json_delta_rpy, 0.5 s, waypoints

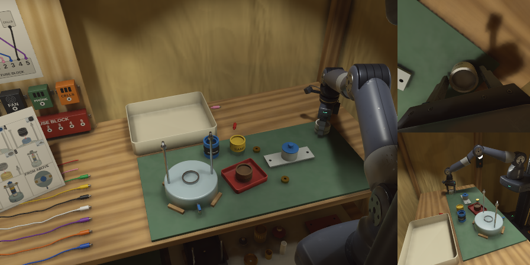R 677 -208 841, 0 0 -100, 79 -62 0, 75. Base. Camera -299 498 1761, 75 -16 -64, -24 -97 -5

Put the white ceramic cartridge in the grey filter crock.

{"arm": {"position": {"x": 0.1, "y": -0.4, "z": 0.2}, "rotation": {"roll": -0.1, "pitch": 0.0, "yaw": 0.0}, "grip": 0.45}}
